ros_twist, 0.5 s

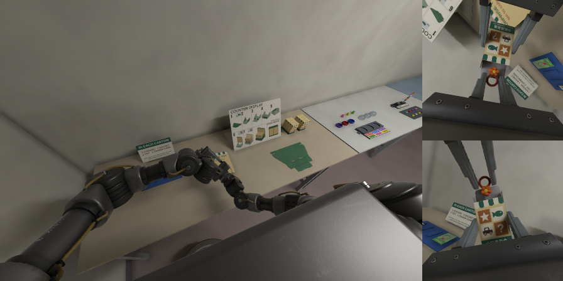R 542 -160 984, 89 38 25, 23 -84 48, 60. L 538 -118 1059, 81 -11 -57, -23 85 -48, 26. Base. Camera 123 -26 1635, 62 -22 -75, -34 -94 0

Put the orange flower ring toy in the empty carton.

right_twist: {linear: {x: 0.000, y: 0.000, z: 0.000}, angular: {x: 0.00, y: 0.00, z: 0.00}}
right_gripper: {position: 0.058}
left_twist: {linear: {x: 0.002, y: -0.017, z: -0.032}, angular: {x: 0.01, y: -0.01, z: 0.02}}
left_gripper: {position: 0.024}
cmd_vel: {linear: {x: 0.000, y: 0.000}, angular: {z: 0.000}}
